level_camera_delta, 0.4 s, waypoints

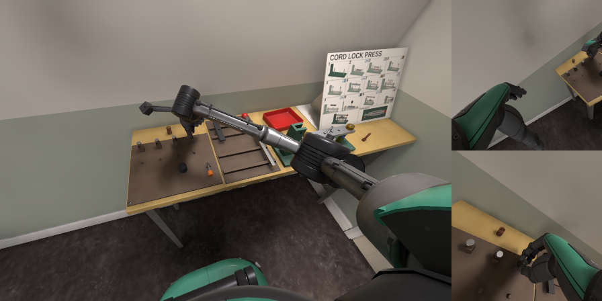R -111 426 435, 0 100 0, -11 0 99, 6, tips 15 36 125, 24 56 126, 6 57 125, -10 40 63, -21 39 57. L -420 109 82, 0 100 0, 31 0 -95, 96, tips 15 12 123, 21 -106 124, 4 -106 125, -13 -107 122, -28 -104 102. Base. Head -18 42. Camera 479, 4 77 64, 100 -5 0

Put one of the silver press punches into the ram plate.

R555449502500498499494t501509498i498495498m500497498r500501496l500501497 L500500500 B500500500
